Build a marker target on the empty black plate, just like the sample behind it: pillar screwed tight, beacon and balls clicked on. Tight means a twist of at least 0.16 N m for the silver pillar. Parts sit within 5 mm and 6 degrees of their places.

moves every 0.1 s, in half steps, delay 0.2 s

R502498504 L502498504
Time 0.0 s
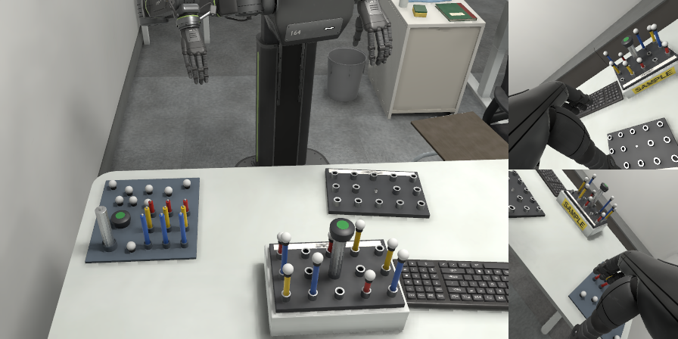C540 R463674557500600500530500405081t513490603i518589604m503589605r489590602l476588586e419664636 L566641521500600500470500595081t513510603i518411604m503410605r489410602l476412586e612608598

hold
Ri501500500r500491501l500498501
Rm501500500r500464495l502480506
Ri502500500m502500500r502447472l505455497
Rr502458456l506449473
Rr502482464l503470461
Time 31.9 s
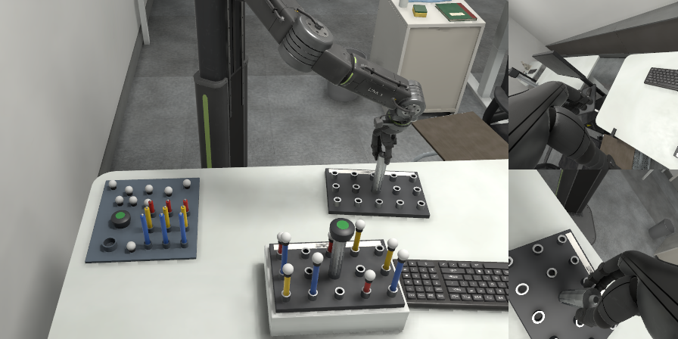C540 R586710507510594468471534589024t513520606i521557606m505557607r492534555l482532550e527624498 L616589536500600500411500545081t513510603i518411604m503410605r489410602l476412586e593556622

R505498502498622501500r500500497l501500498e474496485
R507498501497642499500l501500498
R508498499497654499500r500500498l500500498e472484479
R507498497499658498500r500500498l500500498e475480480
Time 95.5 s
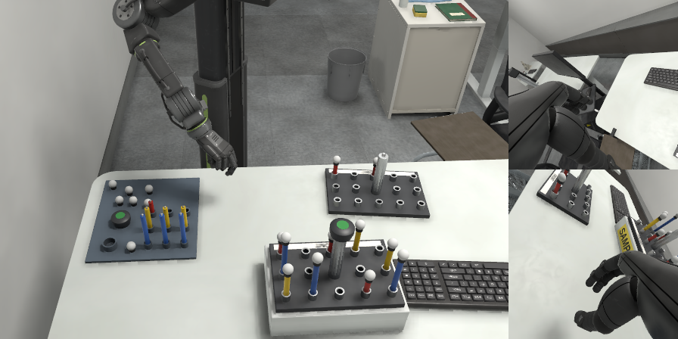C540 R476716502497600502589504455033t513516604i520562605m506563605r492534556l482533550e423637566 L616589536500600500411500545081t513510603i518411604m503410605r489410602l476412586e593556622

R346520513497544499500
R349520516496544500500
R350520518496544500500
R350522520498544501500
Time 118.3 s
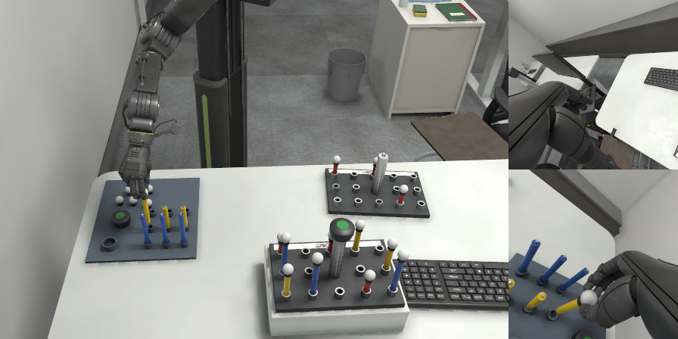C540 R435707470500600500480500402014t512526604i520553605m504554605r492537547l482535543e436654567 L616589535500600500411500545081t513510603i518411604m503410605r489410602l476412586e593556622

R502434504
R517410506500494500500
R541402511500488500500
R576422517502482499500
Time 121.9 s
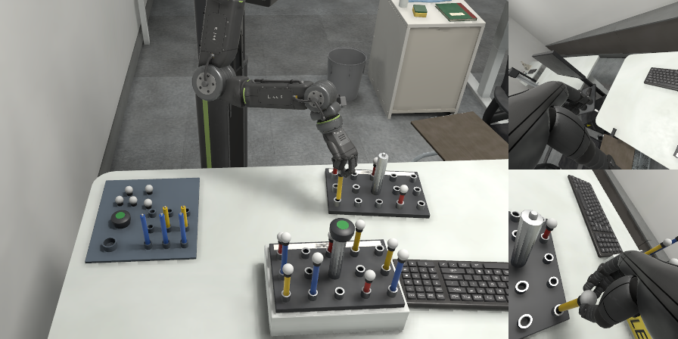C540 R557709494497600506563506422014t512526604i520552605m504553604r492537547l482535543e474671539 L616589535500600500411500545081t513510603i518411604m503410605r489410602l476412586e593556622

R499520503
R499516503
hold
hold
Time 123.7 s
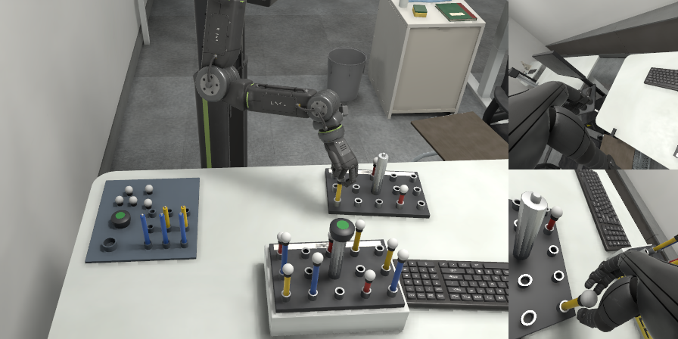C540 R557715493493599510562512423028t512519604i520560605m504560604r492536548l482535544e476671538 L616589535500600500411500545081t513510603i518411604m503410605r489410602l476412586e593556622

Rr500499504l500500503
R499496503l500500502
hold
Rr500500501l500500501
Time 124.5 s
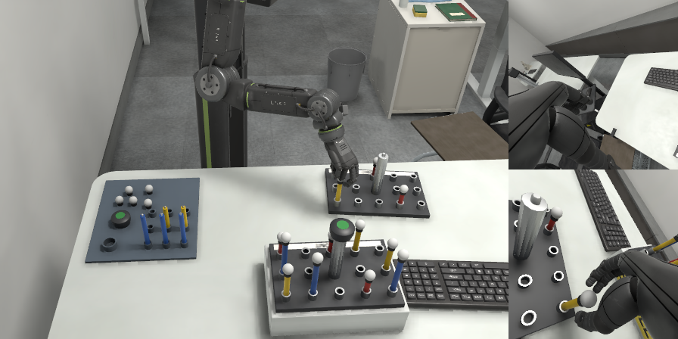C540 R557715494494599510562512423033t512517604i520562605m505562605r492534555l482533550e476671538 L616589535500600500411500545081t513510603i518411604m503410605r489410602l476412586e593556622

R437438500497512499500
R399456500497516499500e416482517
R370478499497520499500
R357494500497524499500
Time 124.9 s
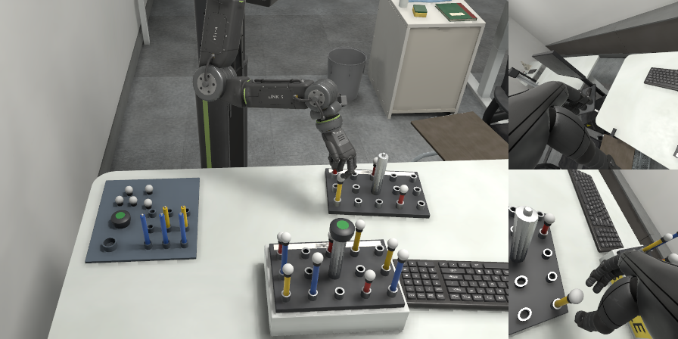C540 R554707493494599510560511421033t512517604i520562605m505562605r492534555l482533550e473671538 L616589535500600500411500545081t513510603i518411604m503410605r489410602l476412586e593556622

R353508500497528499500
R353514500496530500500
R353520500496532500500
R352522498496534500500
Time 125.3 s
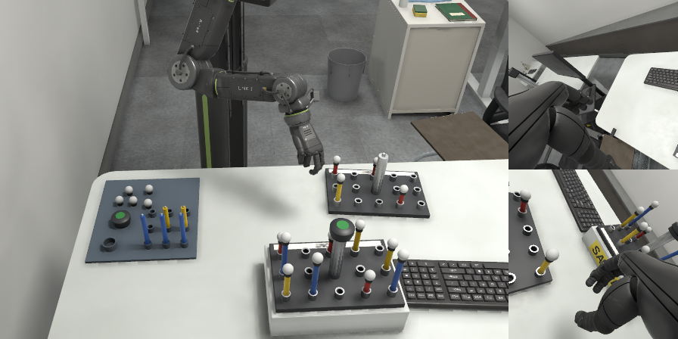C540 R533705493497600509550509414033t512517604i520562605m505562605r492534555l482533550e456666545 L615588535500600500411500545081t513510603i518411604m503410605r489410602l476412586e593556622

R350526499496538502500
R350528499496540502500e436450570
R353530500494542502500e440446559
R353530500494544502500
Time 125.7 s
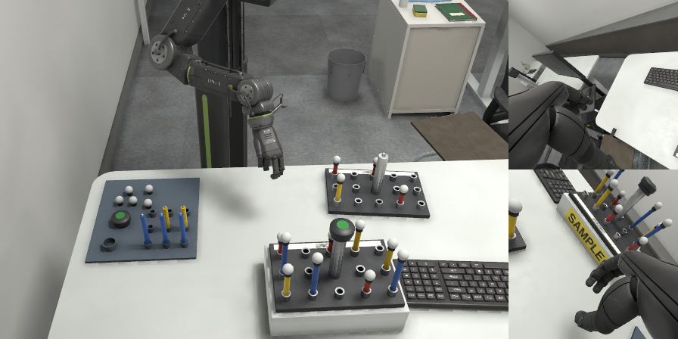C540 R509708492499600508533508406033t512517604i520562605m505562605r492534555l482533550e443660558 L616589535500600500411500545081t513510603i518411604m503410605r489410602l476412586e593556622

R356532501494546502500
R357532500496548502500
R360534501496548502500
R363534502496550502500
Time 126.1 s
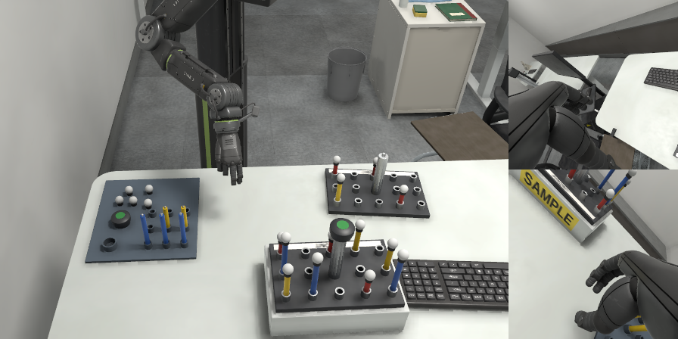C540 R486713492500600506510506401033t512517604i520562605m505562605r492534555l482533550e434652568 L615589535500600500411500545081t513510603i518411604m503410605r489410602l476412586e593556622

R369534502494550502500
R373534500494552502500e515506533
R377534501497552503500
R382534501497552503500
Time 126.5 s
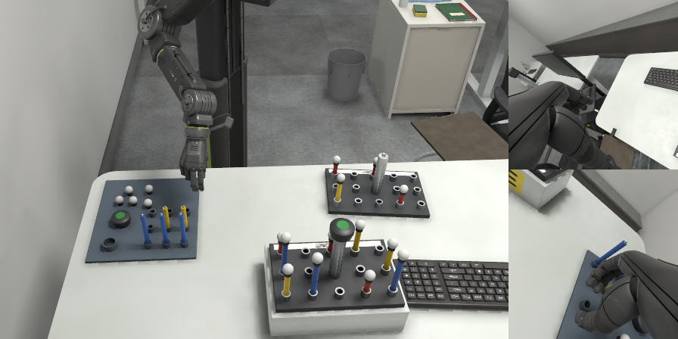C540 R464719491502600504483504402033t512517604i520562605m505562605r492534555l482533550e435650577 L616589535500600500411500545081t513510603i518411604m503410605r489410602l476412586e593556622

R389534502497550503500
R393534503497550503500
R404536503497548503500
R421534502499542503500
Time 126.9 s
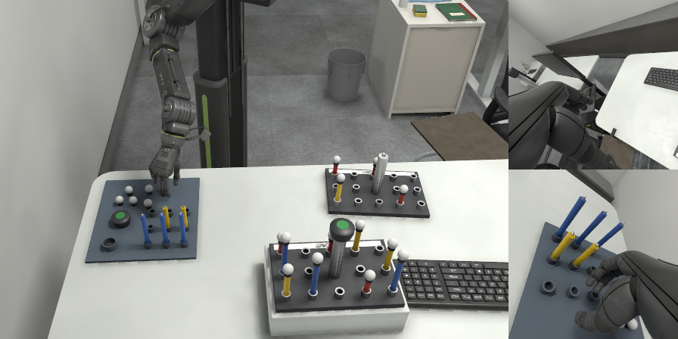C540 R444724491501600501456502410033t512517604i520562605m505562605r492534555l482533550e437652580 L616589535500600500411500545081t513510603i518411604m503410605r489410602l476412586e593556622

R449524501499528503500
R472514501
hold
hold
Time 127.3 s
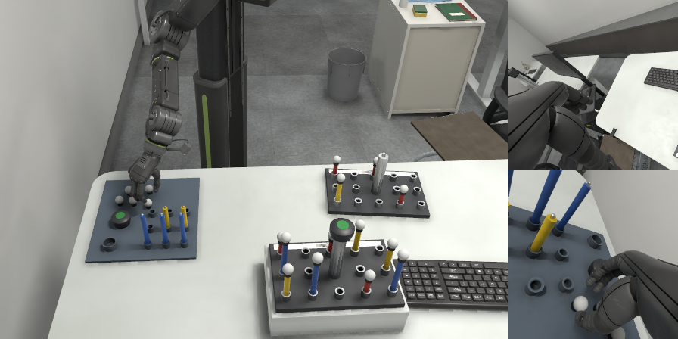C540 R431730491500600500436501423033t512517604i520562605m505562605r492534555l482533550e441656579 L616589535500600500411500545081t513510603i518411604m503410605r489410602l476412586e593556622

hold
hold
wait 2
R501498502
hold
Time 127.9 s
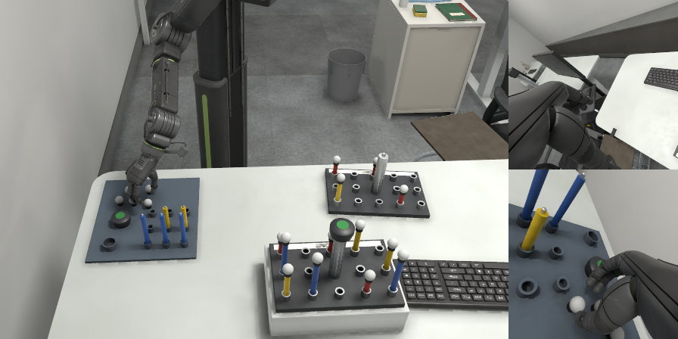C540 R429731491500600500434500425033t512517604i520562605m505562605r492534555l482533550e442657578 L616589535500600500411500545081t513510603i518411604m503410605r489410602l476412586e593556622

R501498502
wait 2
R501518502499500498500
R502536504t500502500i500499500m500497500
R502538504t500508500i500493500m500492500
R500528504t500511500i500489500m500488500
Rt500511500i500489500m500495500
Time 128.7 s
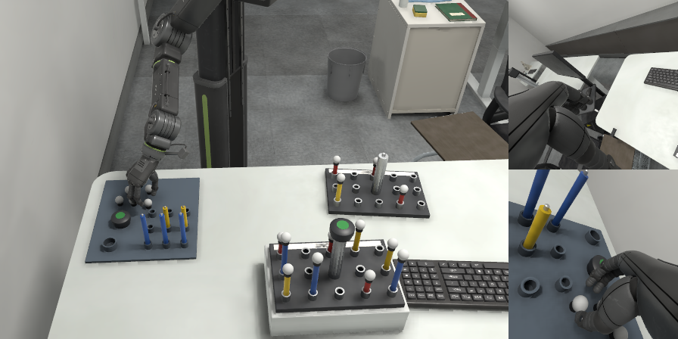C540 R430733490500600500434500425032t512517604i520562605m505561605r492534555l482533550e443658577 L616589535500600500411500545081t513510603i518411604m503410605r489410602l476412586e593556622

Rt500503500i500496500m500495500
Rt501501499i499500500m500497499
Rt501506498i499498499m500494498r500500499l501500499
Rt502513496i499495498m500493497r500500497l501500498
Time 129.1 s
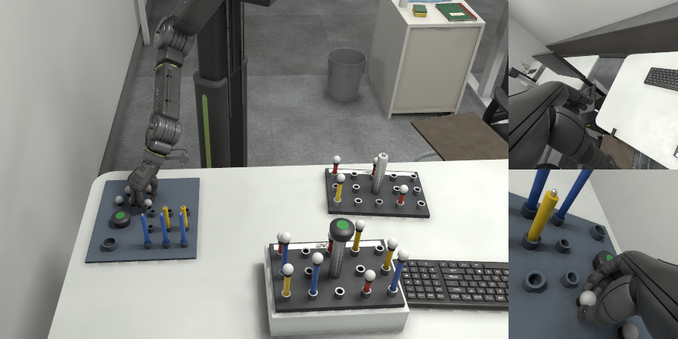C540 R430736491500600500434500425016t512525605i521553605m505553606r492534555l482533550e444659576 L616589535500600500411500545081t513510603i518411604m503410605r489410602l476412586e593556622

R501494502t501515496i499494498m500493497
R503468497500496500500m499492497r500500498l500500498
R511438489500488500500r500500498l500500498
R524414469498478501500r500500498e453462496
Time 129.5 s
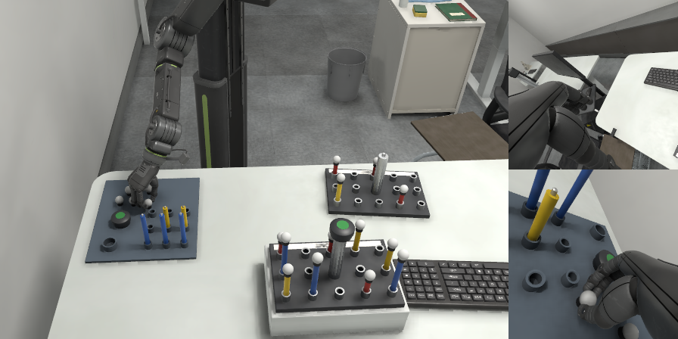C540 R430736491500600500434500425014t513525604i520552605m506552605r492534553l483533548e444659576 L616589535500600500411500545081t513510603i518411604m503410605r489410602l476412586e593556622

R540404449498470501500r500500498l501500498
R554408432500466500500
R565416422500464500500r500500498l500500498
R566436419500464500500
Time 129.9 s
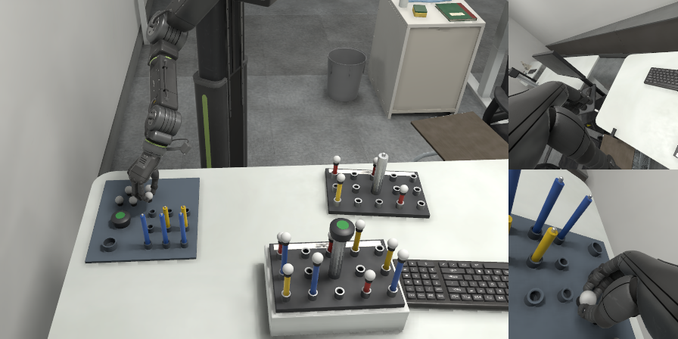C540 R433725486500600500442499419014t513525604i520552605m504551605r492534551l482533546e438654576 L616589535500600500411500545081t513510603i518411604m503410605r489410602l476412586e593556622

R560456426499468498500
R542474450499478498500r500501498l500501499
R522486474
hold
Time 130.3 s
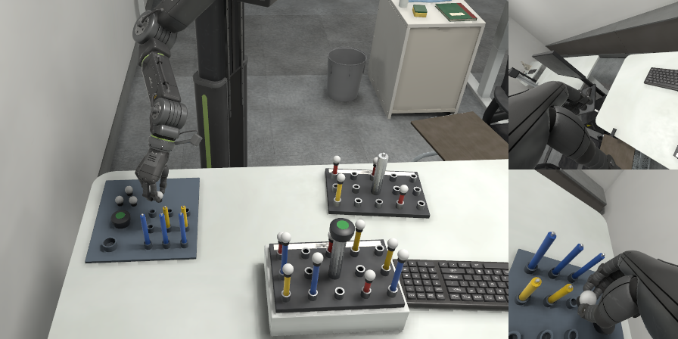C540 R443714473500600500458500409014t513525604i520552605m504551605r492533549l482533544e433651566 L616589535500600500411500545081t513510603i518411604m503410605r489410602l476412586e593556622

hold
Rt500514496r499501499l500501499
hold
R501502502
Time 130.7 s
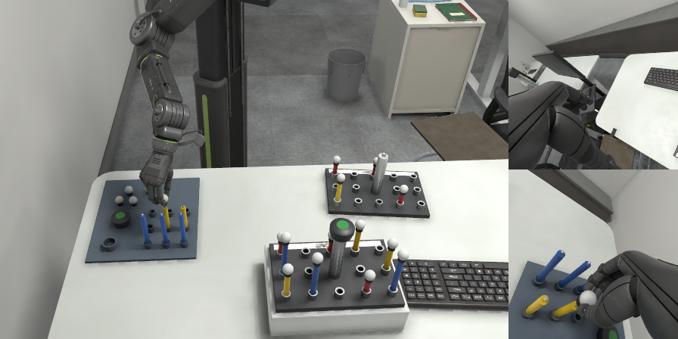C540 R446712470500600500463500407014t513525604i520552605m504551605r492534548l482534543e432650562 L616589535500600500411500545081t513510603i518411604m503410605r489410602l476412586e593556622

R500508504
R500514504
R500518504
R500518504
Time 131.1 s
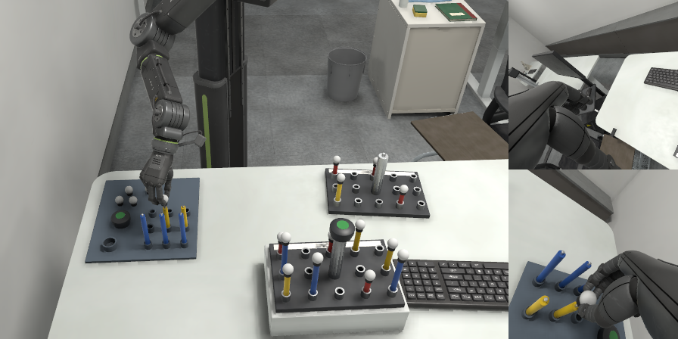C540 R446713470500600500463500407014t513526604i520552605m504552605r491535547l482535543e432651562 L616589535500600500411500545081t513510603i518411604m503410605r489410602l476412586e593556622

R499516503t499513496r500501500
R499514503
hold
R499498503
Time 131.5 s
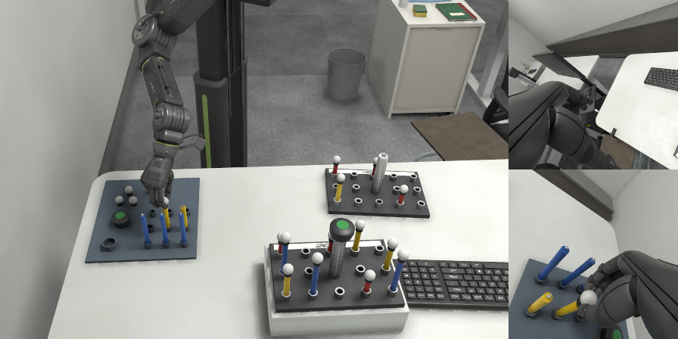C540 R446715470500600500463500407013t512526604i520552605m504551605r491535547l482535543e433652562 L616589536500600500411500545081t513510603i518411604m503410605r489410602l476412586e593556622

R500486504
R500466504e484480498
R499442503e476472499
R499438503
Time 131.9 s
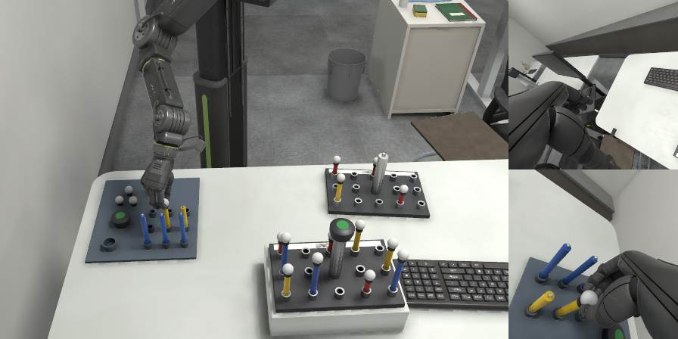C540 R446716470500600500463500407013t511526604i520552605m504551605r491536547l482535542e434652562 L616589535500600500411500545081t513510603i518411604m503410605r489410602l476412586e593556622

R499456503
hold
hold
hold
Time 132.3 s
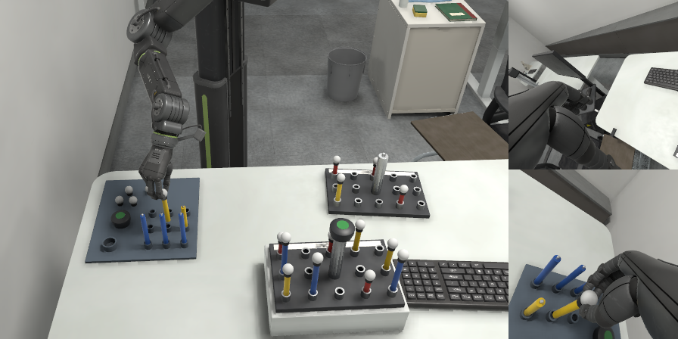C540 R446708470500600499463500407013t511526604i520552605m504551605r491536547l482535542e430648563 L616589535500600500411500545081t513510603i518411604m503410605r489410602l476412586e593556622

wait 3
Rt501513496
R499498503
hold
hold
R499462503e503502507
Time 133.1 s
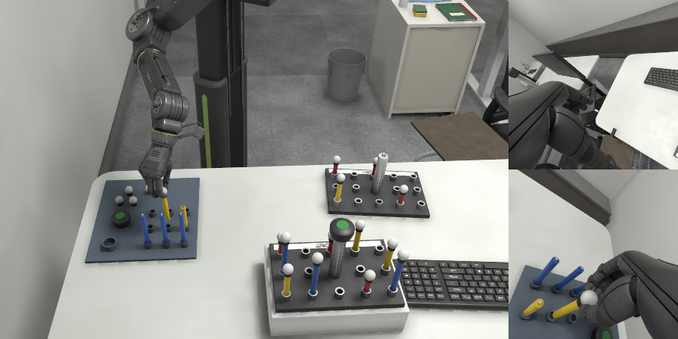C540 R446707470500600500463500407013t511526604i520552605m504551605r491536547l482535542e430648563 L616589535500600500411500545081t513510603i518411604m503410605r489410602l476412586e593556622

R499426503e497496510
R499388503
R502370504500498500500
R521374504500488500500
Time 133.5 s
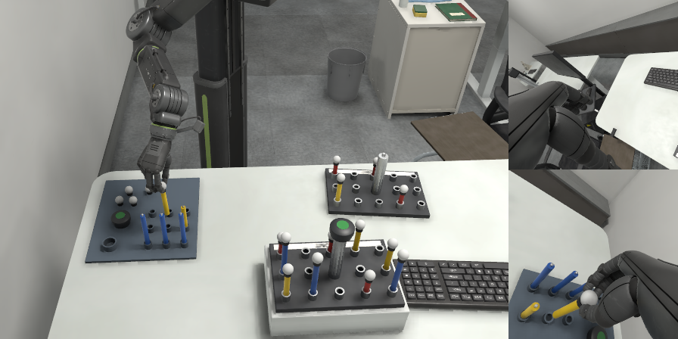C540 R446701470500600499463500407013t511526604i520552605m504551605r491536547l482535542e430648564 L616589535500600500411500545081t513510603i518411604m503410605r489410602l476412586e593556622

R545392503500476500500
R575422504501464502500
R598446507501456502500
R616464509500450500500t502513495i499494498e489482457
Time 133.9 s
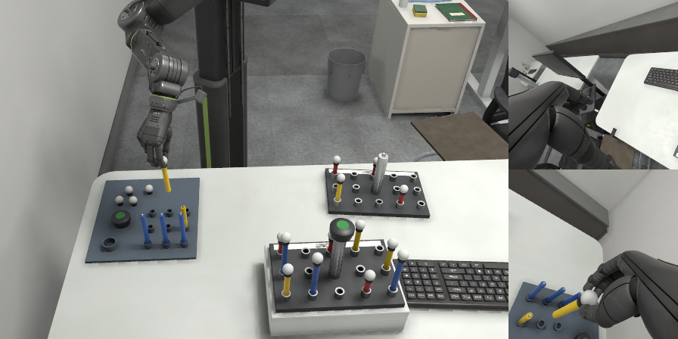C540 R452680470500600499473499404013t511526604i520552605m504551605r491536547l482535542e425641562 L615589535500600500411500545081t513510603i518411604m503410605r489410602l476412586e593556622

R624474512500448500500e493486451
R629478514499448498500e498490442
R632482517499448498500
R636484520499448498500
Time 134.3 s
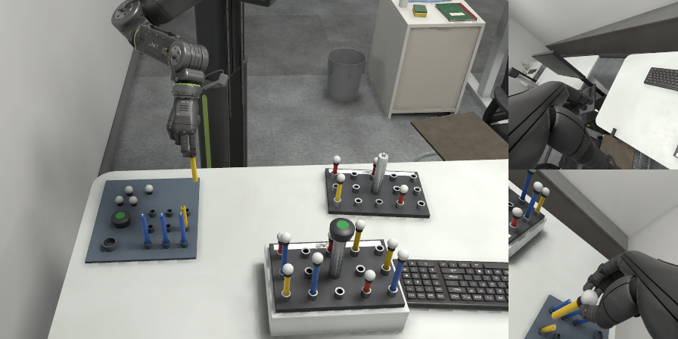C540 R468676471499600499496499400013t512526604i520552605m504551605r491536547l482535542e423639557 L616589535500600500411500545081t513510603i518411604m503410605r489410602l476412586e593556622

R639486523499448498500
R643486528500448500500
R645486532499448498500e529494402
R645488533499448498500e533482389
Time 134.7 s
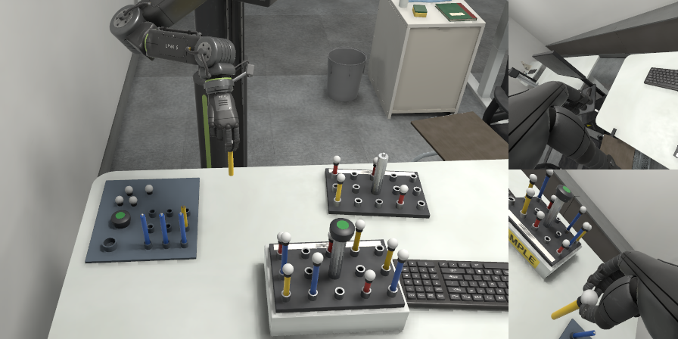C540 R490673474500600499525499403013t512526603i520552605m504551605r491536547l482535542e425639546 L616589535500600500411500545081t513510603i518411604m503410605r489410602l476412586e593556622

R645490538501450497500e543480383
R642494541501452497500e556482384
R644494545499452498500e569482383
R643496548499454498500
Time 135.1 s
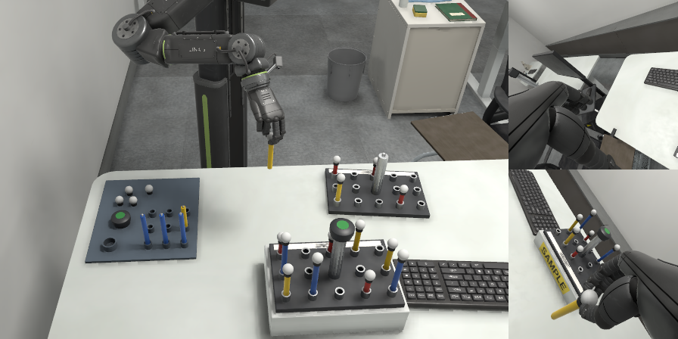C540 R514672479500600498551499414013t512526603i520552605m504551605r491536547l482535542e430637529 L616589535500600500411500545081t513510603i518411604m503410605r489410602l476412586e593556622

R642496552499456498500
R641498555501458497500
R637500556499460498500
R634502558499462498500e619514436
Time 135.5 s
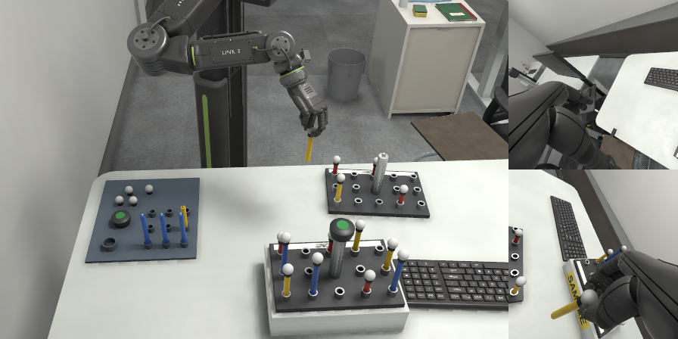C540 R537672486501600498571498429013t512526603i520552605m504551605r491536547l482535542e442634510 L616589535500600500411500545081t513510603i518411604m503410605r489410602l476412586e593556622

R630504559499462498500e624544465
R632506565501462497500e629554482
R635510570501464497500e633554493
R634514575499466498500e634546501
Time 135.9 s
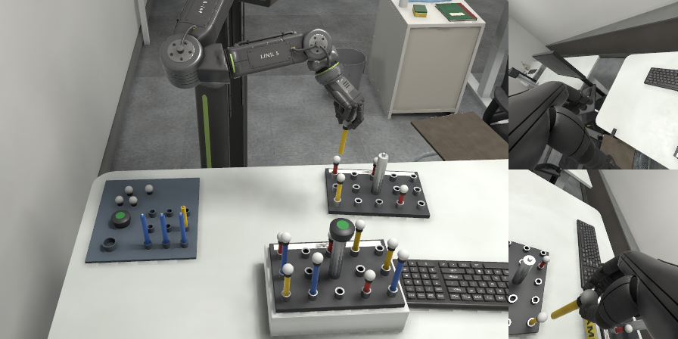C540 R559673495501600498584499446013t512526603i520552605m504551605r491536547l482535542e461635498 L616589535500600500411500545081t513510603i518411604m503410605r489410602l476412586e593556622

R633518577498466496500e633540508
R629526579498468496500e628540521
R625536579498470496500
R613554575499472498500
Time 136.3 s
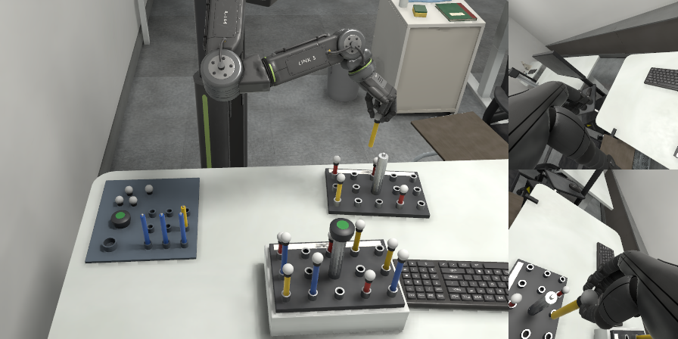C540 R580676506501600499593498462013t512526603i520552605m504551605r491536547l482535542e482643497 L616589535500600500411500545081t513510603i518411604m503410605r489410602l476412586e593556622

R596576567499474498500
R565604549498480496500
R535624529e521546552
R512630514
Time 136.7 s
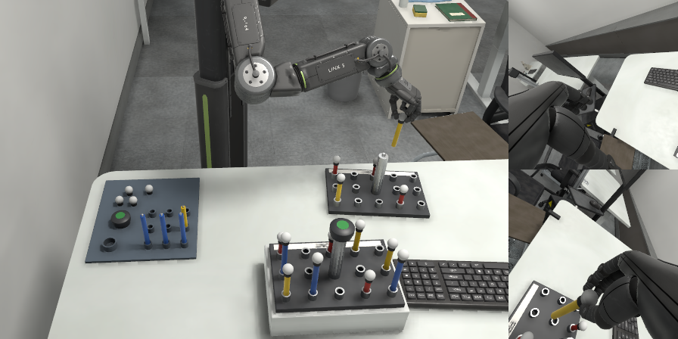C540 R598685517501600499597498477013t512526603i520552605m504551605r491536547l482535542e500650503 L616589535500600500411500545081t513510603i518411604m503410605r489410602l476412586e593556622

R501620508499498498500
R498584505
hold
R499518503t501512497i499493498
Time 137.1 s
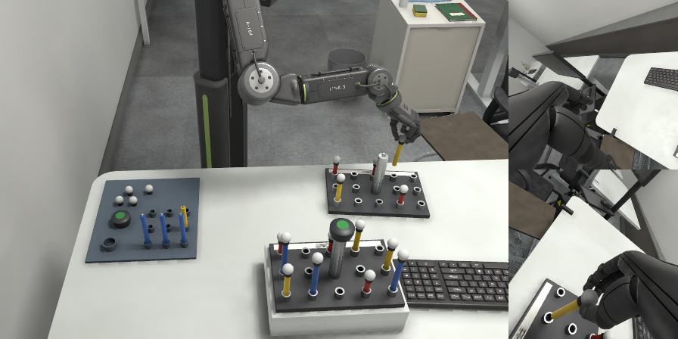C540 R601705519502600499598497480012t512526603i520552605m504551605r491536547l482535542e502657511 L615589535500600500411500545081t513510603i518411604m503410605r489410602l476412586e593556622

hold
hold
hold
hold
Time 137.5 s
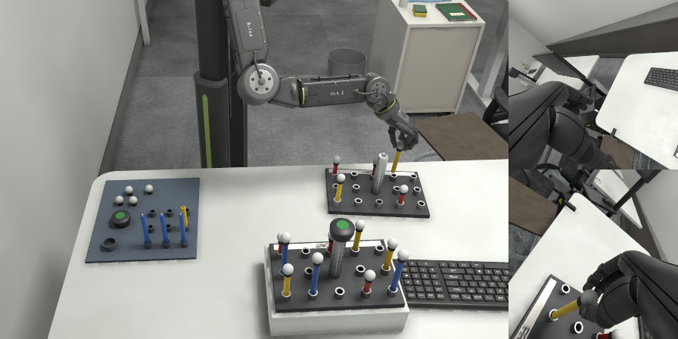C540 R601709519503600498598497480013t512526604i520551605m504551605r491536547l482535542e502658513 L616589535500600500411500545081t513510603i518411604m503410605r489410602l476412586e593556622

R502502499
R504506498
R504508498
R503510501
R499516503
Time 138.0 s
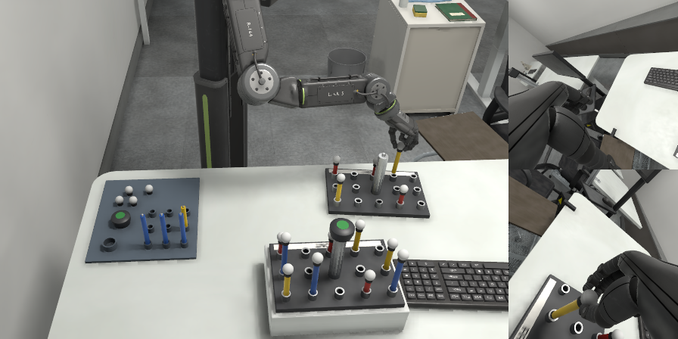C540 R601709519503600498598497480013t512526604i520551605m504551605r491536547l482535542e503658513 L616589535500600500411500545081t513510603i518411604m503410605r489410602l476412586e593556622

R499520503
R499516503
hold
R499502503
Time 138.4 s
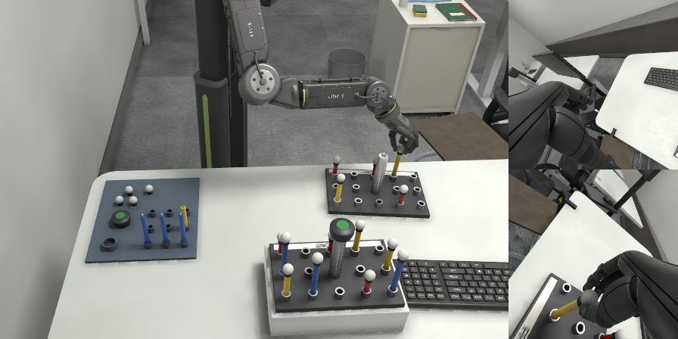C540 R601712519503600498598497480013t512526604i520551605m504551605r491536547l482535542e503659514 L616589535500600500411500545081t513510603i518411604m503410605r489410602l476412586e593556622

hold
hold
hold
R497508503499500498500
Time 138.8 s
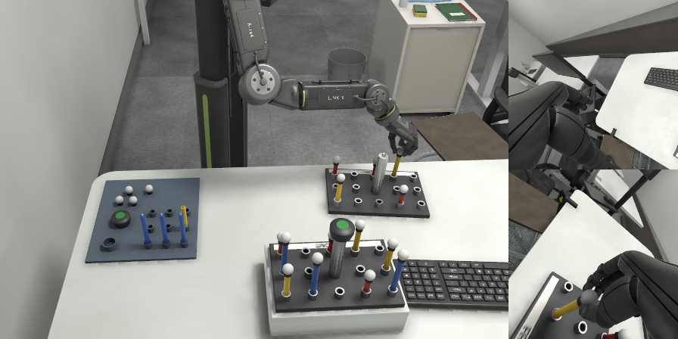C540 R601713519503600498598497480013t512526604i520551605m504551605r491536547l482535542e503659514 L616589535500600500411500545081t513510603i518411604m503410605r489410602l476412586e593556622

R495518504498500496500t501509497i499495498m500495497
R495518504t500503499i500498499m500498499
Rt500499500i500501500m500501500
Rt500499500i500502500m500501500
Rt500499500i500502500m500502500
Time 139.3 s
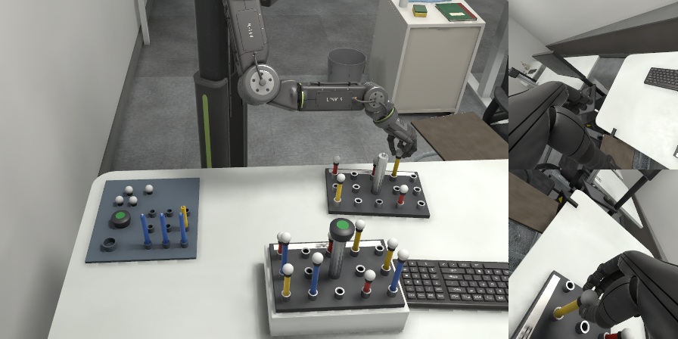C540 R601715519504600498598496480013t511525604i520551605m504551605r491536547l482535542e503660515 L616589535500600500411500545081t513510603i518411604m503410605r489410602l476412586e593556622

Rt500498500i500503500m500503500
Rt500495500i500506500m500507500r500499501l500500501
Rt501493500i500507500m500509500
Ri500506500m501507500r500499505l500499503
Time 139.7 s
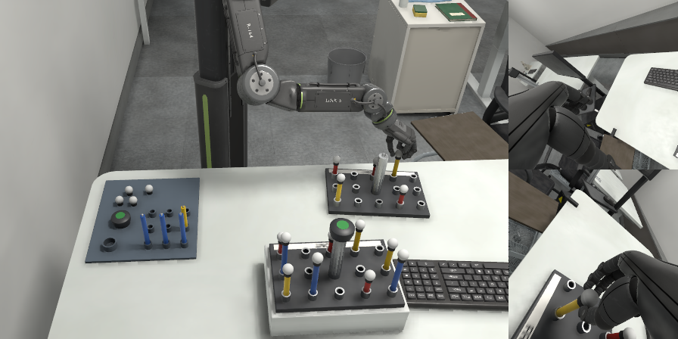C540 R601716519504600498598495480019t511523604i520555605m504554605r491536547l482535543e502660515 L616589535500600500411500545081t513510603i518411604m503410605r489410602l476412586e593556622

Rr500499504l501498505
Ri500502501
R499496503r500499503l500500503
Rl500500501
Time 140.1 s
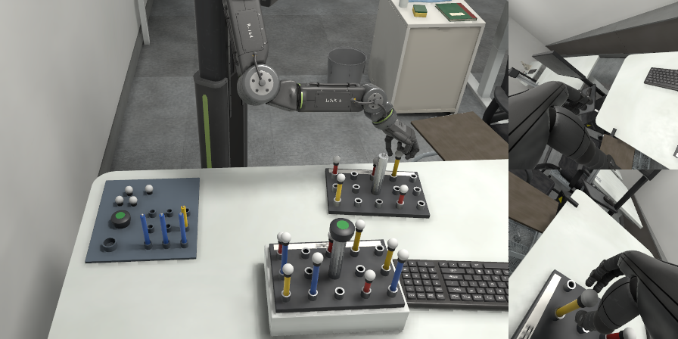C540 R601716519504600498598495480033t512517604i520562605m505562605r492534551l482533547e502660515 L616589535500600500411500545081t513510603i518411604m503410605r489410602l476412586e593556622

Rl500500501
R499496503r500500502l500500501
R499490503
R499480503
R496454500500506500500
